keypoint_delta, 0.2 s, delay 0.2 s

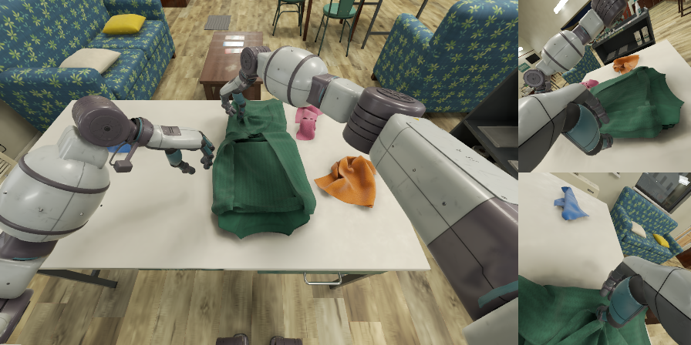R -99 573 711, 9 99 -5, -87 11 48, 22, tips 22 36 153, 30 79 155, 6 80 154. L -178 480 359, 8 100 4, -87 9 -49, 23, tips 21 -36 153, 30 -79 154, 6 -79 154. Base. Head 0 55. Camera 1421, 0 82 57, 100 0 0

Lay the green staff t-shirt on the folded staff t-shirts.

R501460499502501497494501501t500500500i500501500m500500500 Lt500500500i500500500m500500500 B500500500 E500499
